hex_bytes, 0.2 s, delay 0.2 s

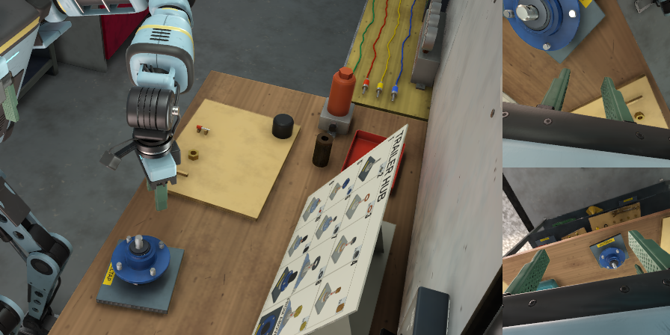R -368 661 719, 0 100 0, 36 0 93, 110. L -119 856 791, 1 100 0, -40 1 92, 44. Base. Camera 992, 5 70 71, 100 -7 0

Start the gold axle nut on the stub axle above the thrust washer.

8008008008008008000006A59B88867F67FF7B7995800800800
